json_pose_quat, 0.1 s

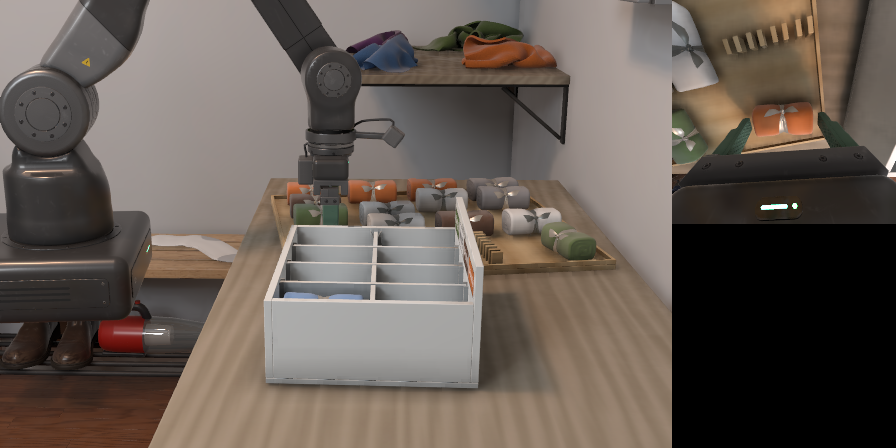R 443 -46 46, 0 0 -100, -7 -100 0, 96. Base. Camera 363 -1267 419, 7 96 -28, 100 -7 0
{"arm": {"position": [0.443, -0.046, 0.046], "rotation": [0.001, 0.999, -0.036, -0.001], "gripper": 0.096}, "base": [0.000, 0.000, 0.000]}

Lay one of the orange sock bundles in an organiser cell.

{"arm": {"position": [0.443, -0.047, 0.046], "gripper": 0.056}}
